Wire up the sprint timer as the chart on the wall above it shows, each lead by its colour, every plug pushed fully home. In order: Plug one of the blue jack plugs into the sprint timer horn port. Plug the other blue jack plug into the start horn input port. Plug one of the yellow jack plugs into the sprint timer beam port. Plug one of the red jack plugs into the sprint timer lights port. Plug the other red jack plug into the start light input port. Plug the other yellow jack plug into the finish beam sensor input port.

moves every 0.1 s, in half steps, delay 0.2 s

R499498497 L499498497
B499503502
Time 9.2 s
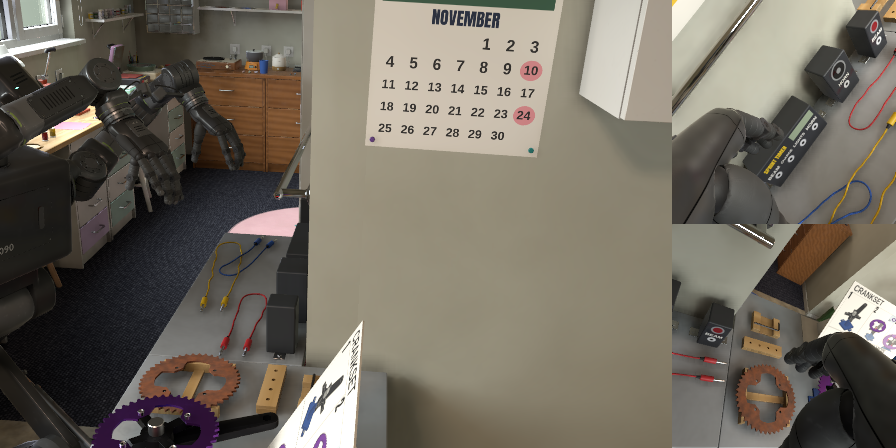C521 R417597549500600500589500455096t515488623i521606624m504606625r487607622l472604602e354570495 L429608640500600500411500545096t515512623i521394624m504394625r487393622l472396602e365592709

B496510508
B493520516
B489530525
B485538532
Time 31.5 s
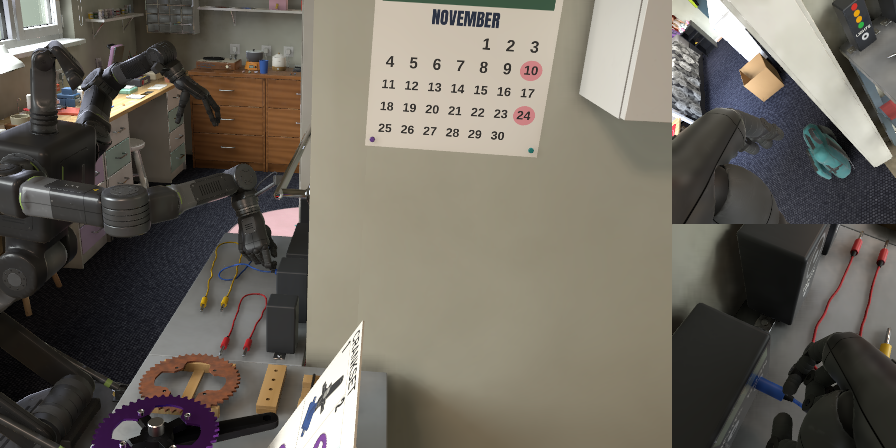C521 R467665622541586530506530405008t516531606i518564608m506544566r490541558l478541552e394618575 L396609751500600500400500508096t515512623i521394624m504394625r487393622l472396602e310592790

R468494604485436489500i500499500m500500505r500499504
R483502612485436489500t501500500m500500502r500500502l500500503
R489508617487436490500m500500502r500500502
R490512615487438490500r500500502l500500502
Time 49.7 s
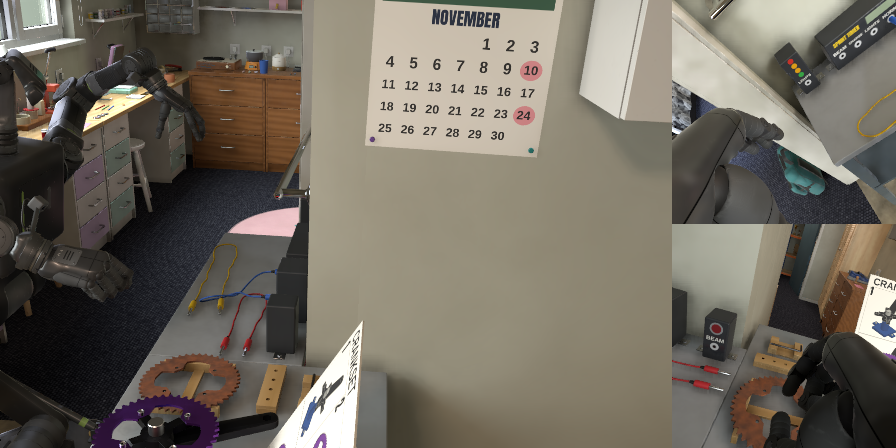C521 R407636508537586536593469480007t517531606i518562608m506544574r490540566l478539560e295620466 L393608694500600500400500508096t515512623i521394624m504394625r487393622l472396602e308592733

B503438500
B502443500
B502449500
B502455500
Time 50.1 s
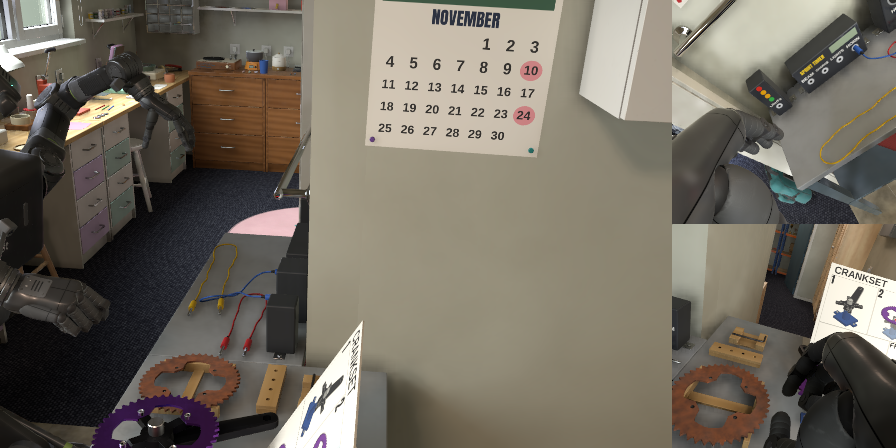C521 R406636484537586536593469480007t517531606i518562608m506544574r490540566l478539560e295620446 L392608670500600500400500508096t515512623i521394624m504394625r487393622l472396602e307592713

B502462500
B501471501
R503498503 B501481500
B500489500
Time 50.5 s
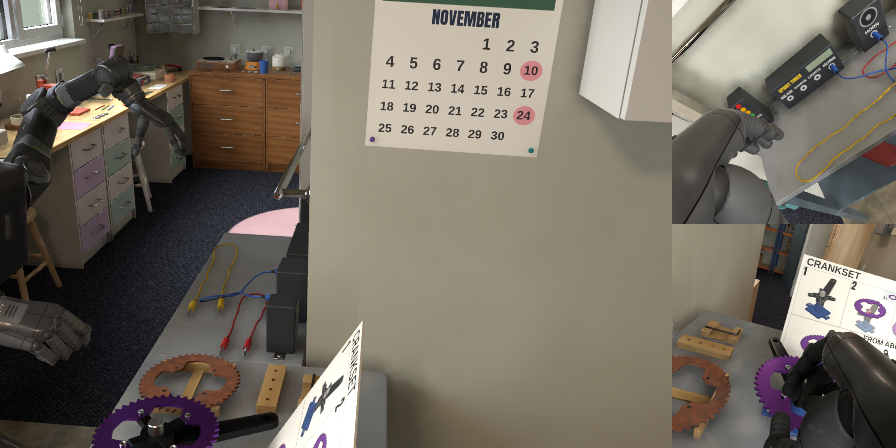C521 R405636464537586536593469480007t517531606i518562608m506544574r490540566l478539560e294620423 L392608651500600500400500507096t515512623i521394624m504394625r487393622l472396602e306592691

hold
hold
hold
hold
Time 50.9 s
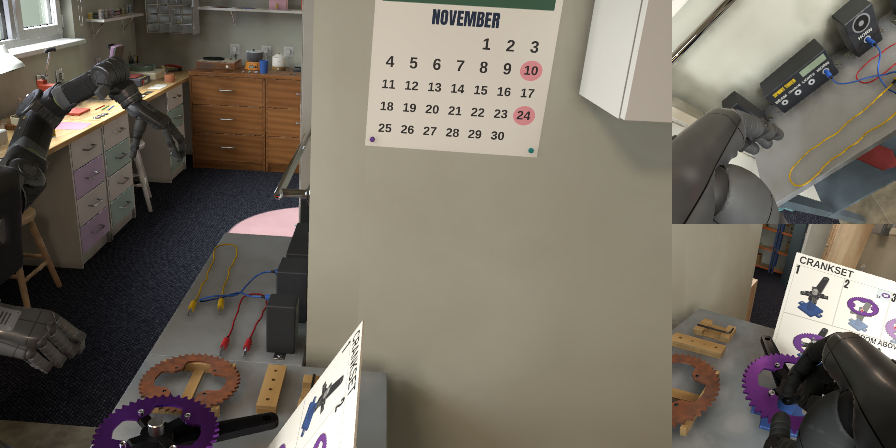C521 R405635462537586536593469480007t517531606i518562608m506544574r490540566l478539560e294620420 L392608649500600500400500507096t515512623i521394624m504394625r487393622l472396602e306592688

hold
R503500499 Lm500501500
Li498500500m500515500r500508501l500501501
Li496500500m500547485r500538496l502520507
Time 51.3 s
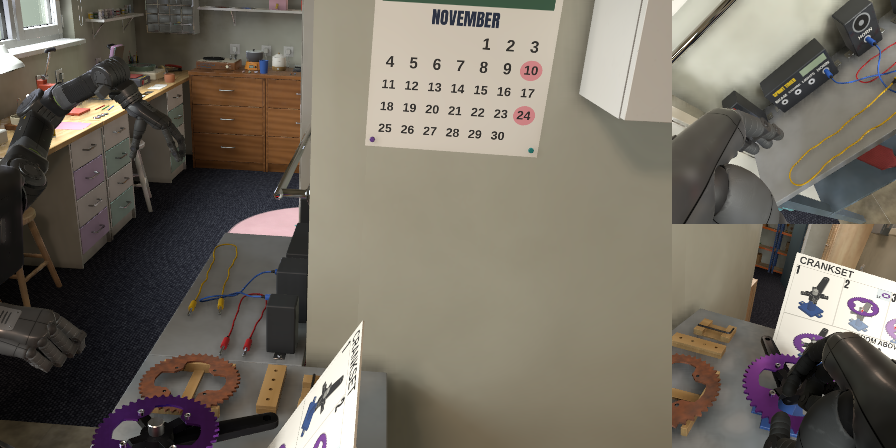C521 R405635462537586536593469480007t517531606i518562608m506544574r490540566l478539560e294620421 L391608649500600500400500508096t515512623i521394624m504394625r487393622l472396602e306592688

Li495500500m501555465r502563471l505552498
Lm502543453r502554450l507563471
Li498500500m502518464r502528451l505542452
Lr501505472
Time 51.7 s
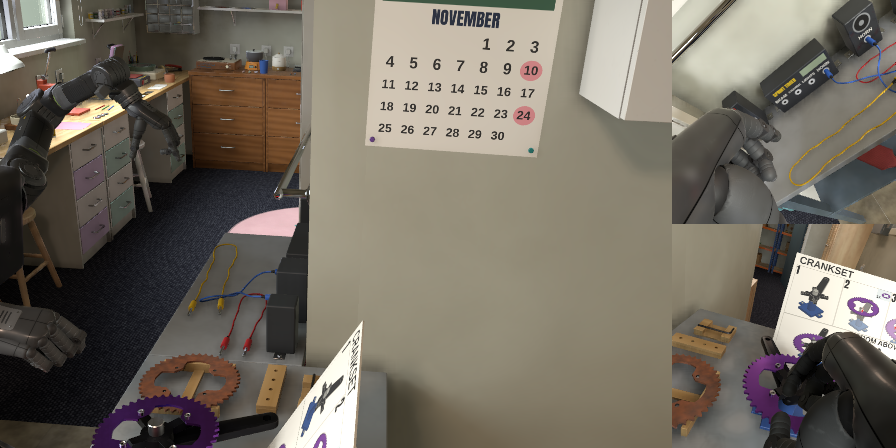C521 R405635462537586536593469480007t517531606i518562608m506544574r490540566l478539560e294620421 L391608649500600500400500507076t515512623i517395624m505446602r488446607l475434607e306592688

Lm501501494l500500482
Lr500499497
L505508498t500495501i500505501r500500499l501500498
L512524492497500501500t500489501i500511501r500500499
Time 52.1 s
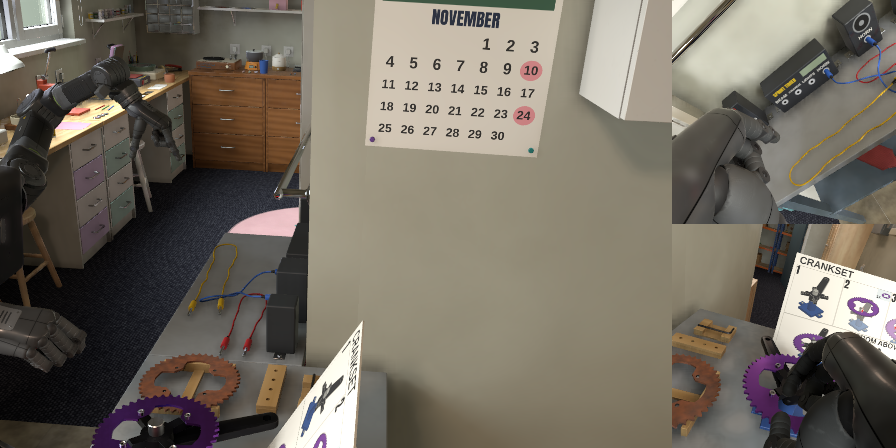C521 R405635462537586536593469480007t517531606i518562608m506544574r490540566l478539560e294620421 L391608649500600500400500507072t515512623i516395624m506456575r490460567l478462561e306592688

L522550483493500501500t500488501i500511501
L532580474488498502500t500489500i499512496
L538598464485498500500t500490494i499513487
L543604453485498500500t500488487i501514483
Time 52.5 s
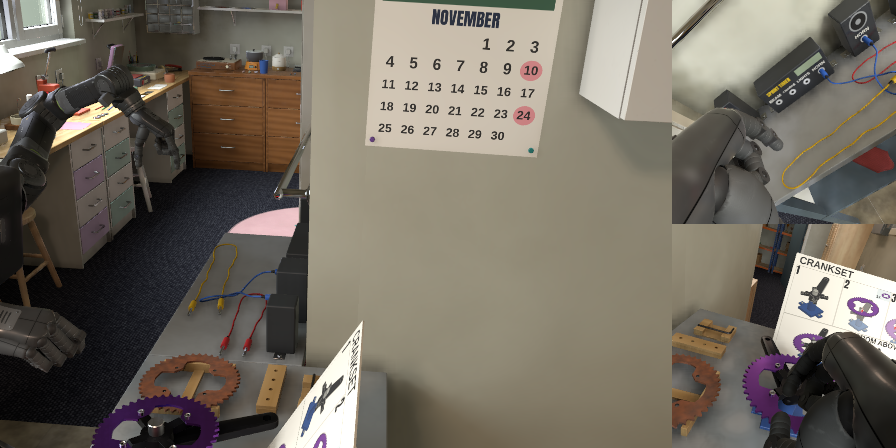C521 R405635462537586536593469480007t517531606i518562608m506544574r490540566l478539560e294620421 L394615647500600497400500507055t515501624i516406625m507456574r490460566l479461560e307593689

L546596439485498500500t500488484i501511487
L549586423485498500500t501491487i502510494
L548572414485498500500t501489493i501510499
L546560415485498500500t501488497i501512500e631656502
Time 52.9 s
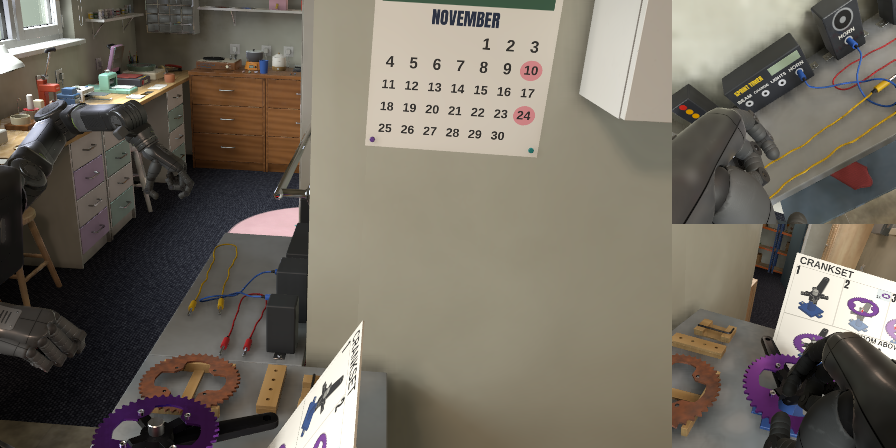C521 R405635462537586536593469480007t517531606i518562608m506544574r490540566l478539560e294620421 L404637634499599485400500506029t516485609i516425608m507456574r490460566l479461560e320603692

L544552419486498498500t501488499i500505500e626658478
L544552414487498499500i501505500e614632458
L546560404487498501500
L548564399485498500500t500501500i500502499
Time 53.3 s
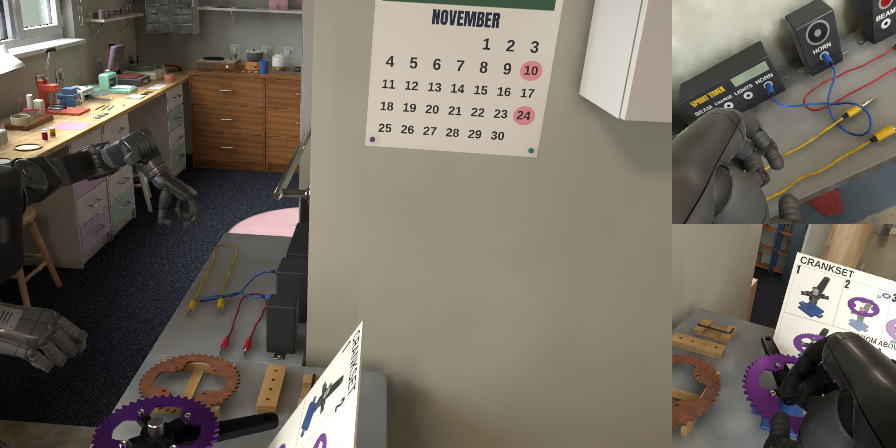C521 R405635463537586536593469480007t517531606i518562608m506544574r490540566l478539560e294620421 L412649617499597475400500504011t517471606i517435608m507456574r490460566l479461560e345632689

L550566397485498500500t500500498i501508497m500500498r500500498l500499498
L545570410485498500500t500501500i500501500m499500500r501500500l500500499
L536572428485498500500t500497499i500503499r501500500
L521572454487498501500t500498501i499497502m500500501r500500501l500500501
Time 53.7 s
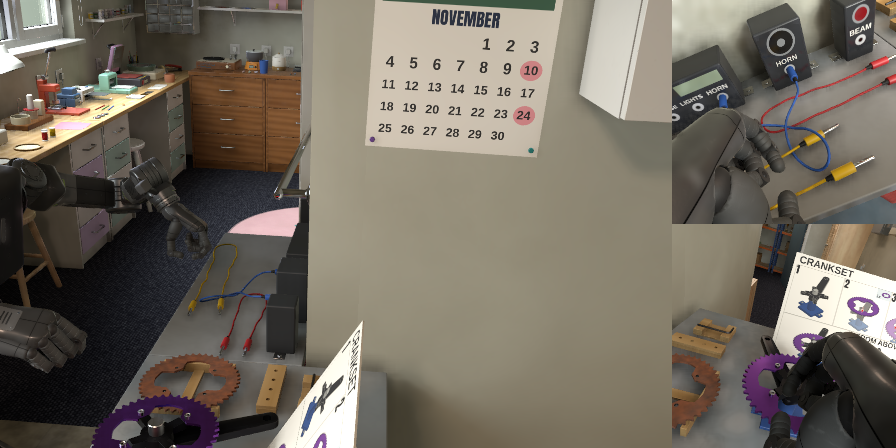C521 R405636462537586536593469480007t517531606i518562608m506544574r490540566l478539560e294620421 L422662596499594465400500503007t517471605i518441606m506456573r490460565l479461559e361650676

L512568477489498500500
L504552495492498499500
L502532501i500499500
L499512502
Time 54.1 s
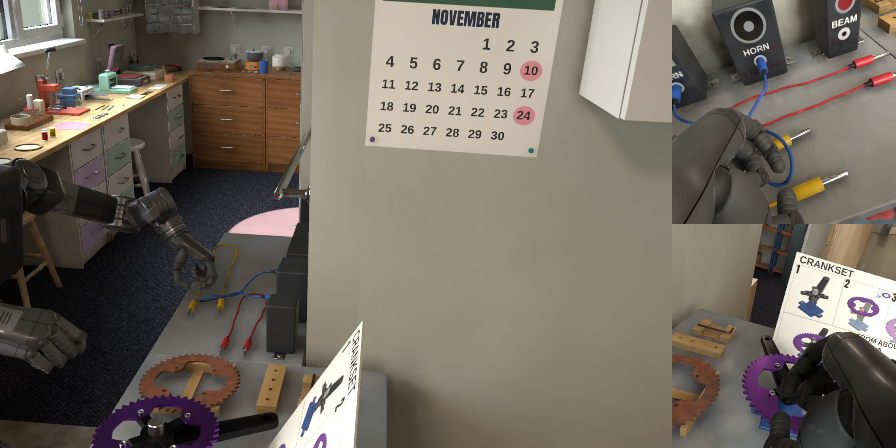C521 R405636462537586536593469480007t517531606i518562608m506544574r490540566l478539560e294620421 L425675589498591458400499502006t517469606i518438608m506456574r490460566l479461560e359659672

L499504502
hold
hold
hold
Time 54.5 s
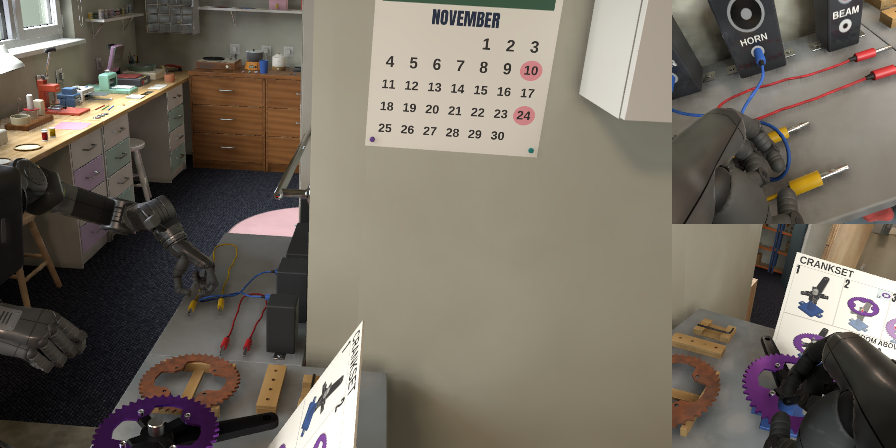C521 R405636462537586536593469480007t517531606i518562608m506544574r490540566l478539560e294620421 L425677589499590457400500502007t517469606i518437608m506456574r490460566l479461560e358659672

hold
hold
hold
L501498503
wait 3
L499500493
L497500486
L497502475500498500500
L498504473
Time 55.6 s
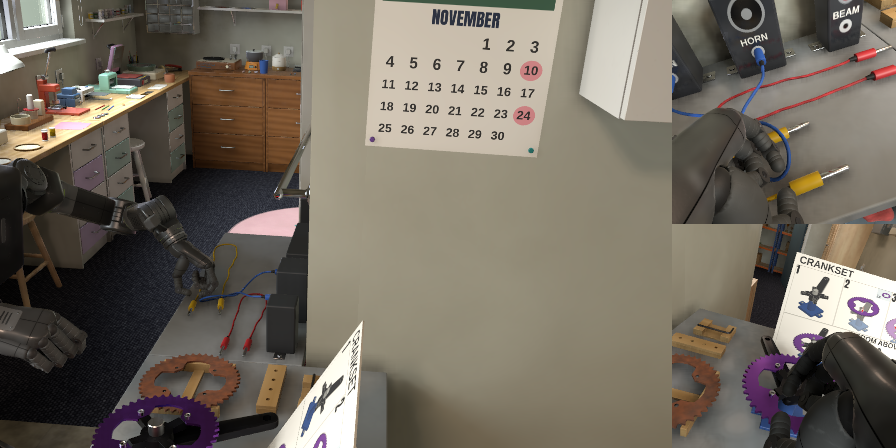C521 R405635462537586536593469480007t517531606i518562608m506544574r490540566l478539560e294620421 L425677589499590457400500502007t517469606i518437608m506456574r490460566l479461560e358659672

L498504473
L497502481501498498500
L497500490
L499500497
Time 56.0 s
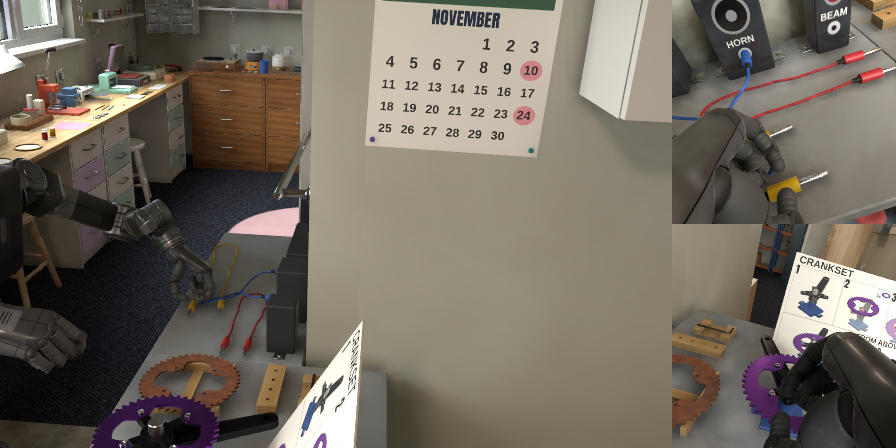C521 R405636462537586536593469480007t517531606i518562608m506544574r490540566l478539560e294620421 L425677583500591458400500501007t517469606i518437608m506456574r490460566l479461560e362663667

hold
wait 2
L499500502499500502500
L499504502
L501506503
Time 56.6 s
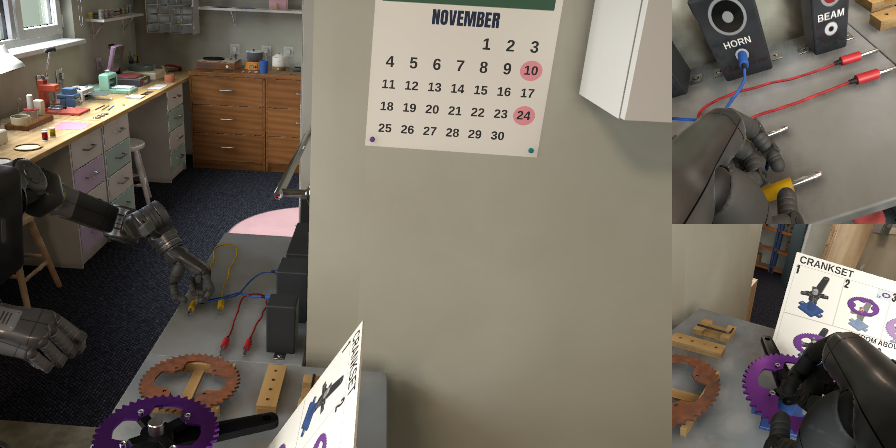C521 R405636462537586536593469480007t517531606i518562608m506544574r490540566l478539560e294620421 L425677583500591458400501500007t517469606i518437608m506456574r490460566l479461560e362663667

L501508503
L499508502
L500510500
L500510500
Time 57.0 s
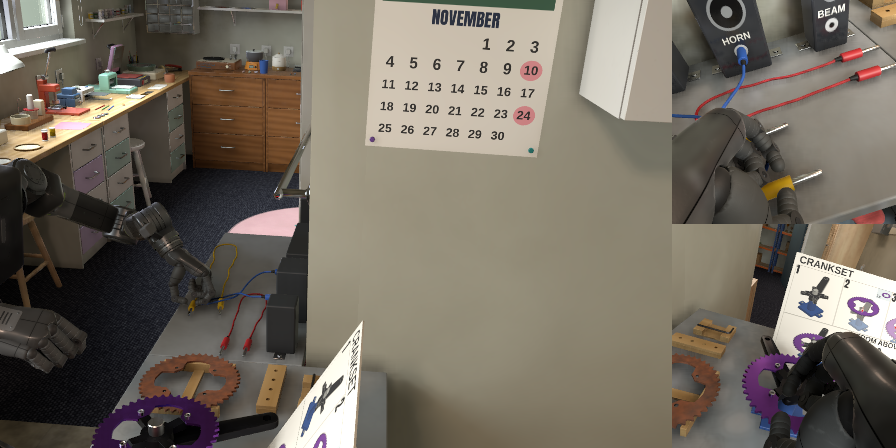C521 R405636462537586536593469480007t517531606i518562608m506544574r490540566l478539560e294620421 L425679583500591458400500500007t517469606i518437608m506456574r490460566l479461560e361664667

L499508502
L499508502
L501508503
L500508500
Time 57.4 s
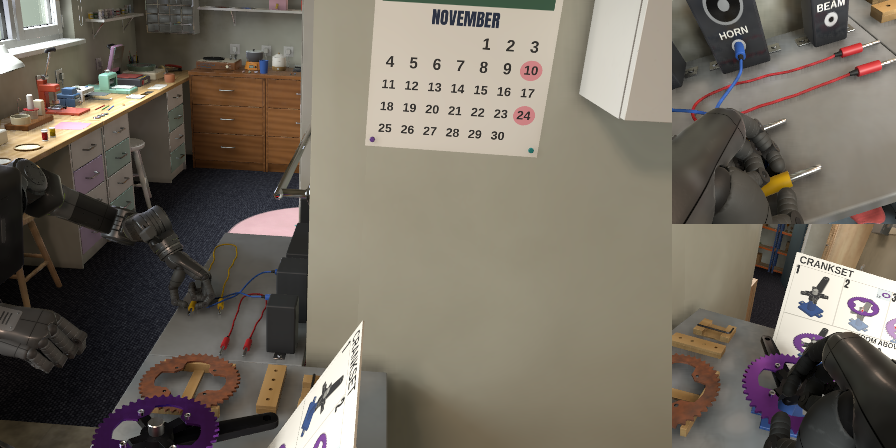C521 R405636462537586536593469480007t517531606i518562608m506544574r490540566l478539560e294620421 L425681583500591458400500500007t517469606i518437608m506456574r490460566l479461560e361664667

L499498502
hold
Lm499500502
hold
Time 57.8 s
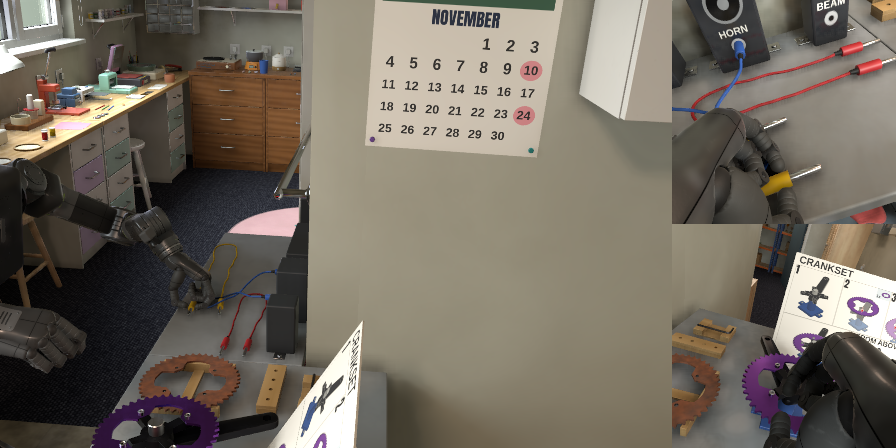C521 R405636462537586536593469480007t517531606i518562608m506544574r490540566l478539560e294620421 L425681583500591458400500500007t517469606i518437608m506456574r490460566l479461560e360664667

Lm500500501
hold
hold
L500500504
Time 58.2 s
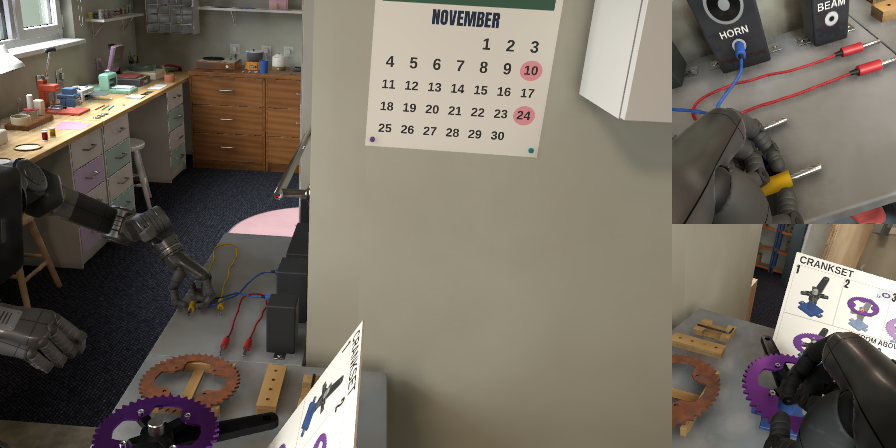C521 R405636462537586536593469480007t517531606i518562608m506544574r490540566l478539560e294620421 L425681583500591458400500500007t517469606i518437608m506457574r490460566l479461560e360664667

L501502509i499500499
L500502515
L500502517
L500502517
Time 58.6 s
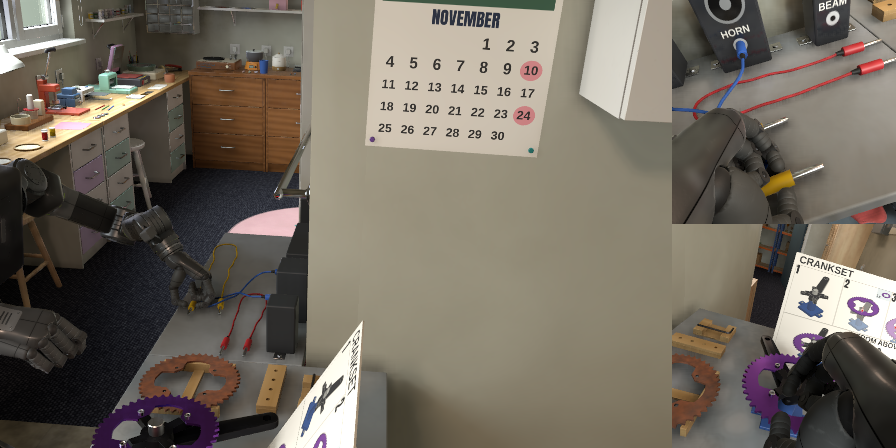C521 R405636462537586536593469480007t517531606i518562608m506544574r490540566l478539560e294620421 L425681584500591458400500500007t517469606i518437608m506457574r490460566l479461560e360664667

L502500512
hold
hold
L499498502
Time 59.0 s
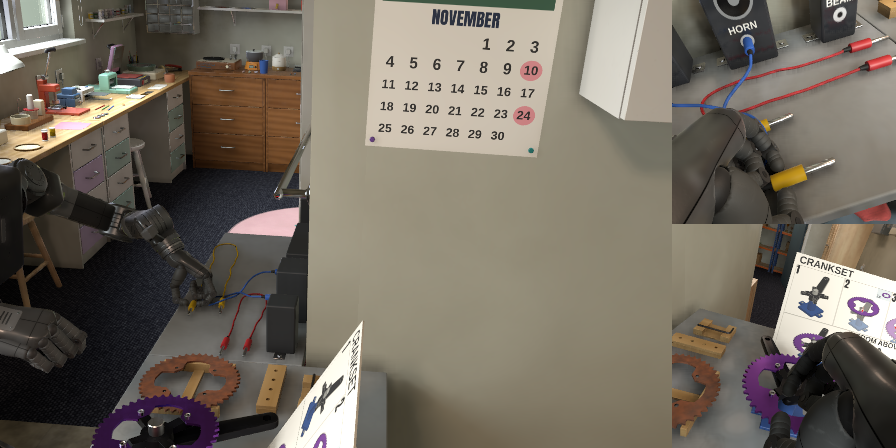C521 R405635462537586536593469480007t517531606i518562608m506544574r490540566l478539560e294620421 L425681586500591458400500500007t517469606i518437607m506457575r490460566l479461560e358663670

Lt500495500i500504501
hold
Li500505500
Lt500502500i500501499
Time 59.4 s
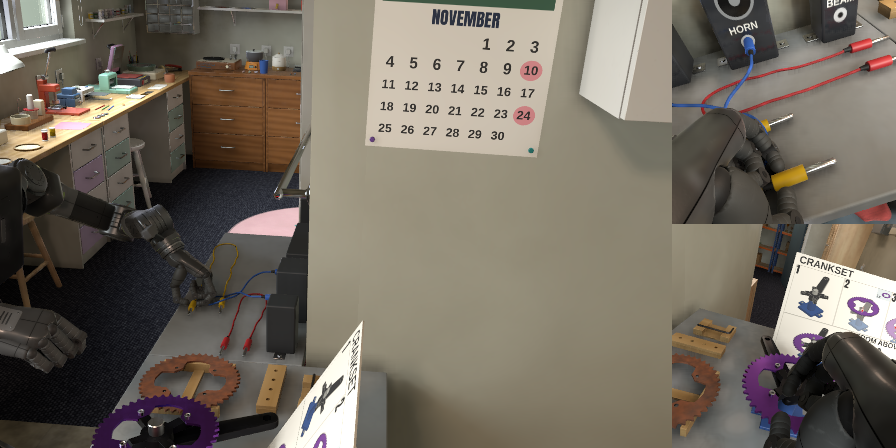C521 R405635462537586536593469480007t517531606i518562608m506544574r490540566l478539560e294620421 L425681586500591458400500500002t517466606i518439608m506457575r490460566l479461560e358663670

Lt501495497i502508496m500500498r500500499l500500499
Lt502487492i503514492m500500497r500500497l501500497
Lt502482490i503517490m500500497
Lm500500497r500500497
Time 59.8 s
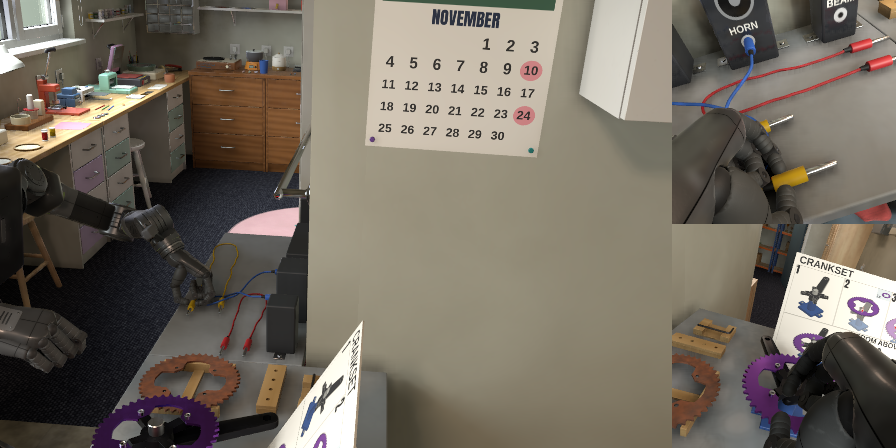C521 R405636462537586536593469480007t517531606i518562608m506544574r490540566l478539560e294620421 L425681586500591458400500500001t518465606i519442607m506457573r490460565l479461559e358663670

L499496502i502517489m500500497r500500497l501500498
L501488503t502482489m500500497l500500498
L504472510499494502500i503518489m500500497r500500497l500500498
L512454524498484504500t502484491i503516491m500500497r500500497l500500498
